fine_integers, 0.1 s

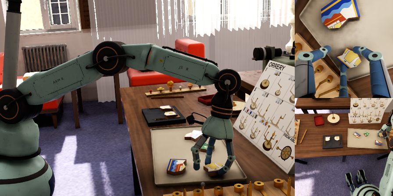R 492 -360 793, -25 -2 -97, 96 14 -25, 62, tips 0 -45 147, 32 16 148, -32 16 148. Base. Camera 81 -1173 1243, 27 93 -25, 95 -29 -6
49171,-35995,79280,-19350,-22344,2676,6228,0,-4528,14698,3197,1637,14819,-3228,1642,14824,0,0,0

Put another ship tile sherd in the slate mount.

49191,-35897,81780,-19355,-22347,2676,4707,0,-4511,14697,2467,1476,14697,-2508,1545,14711,1,-1,0
